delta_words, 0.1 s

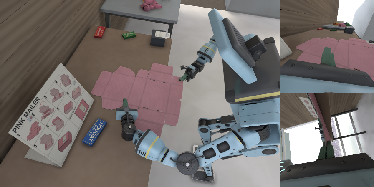R 339 979 954, -70 0 -71, 1 100 -1, 2. L -31 905 700, -14 8 99, 98 18 13, 0. Base. Camera 1762, 5 77 64, 100 -6 0

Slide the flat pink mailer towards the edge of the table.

R left 1 near 1 ccw 2 close 2 L right 0 open 1 B500500500
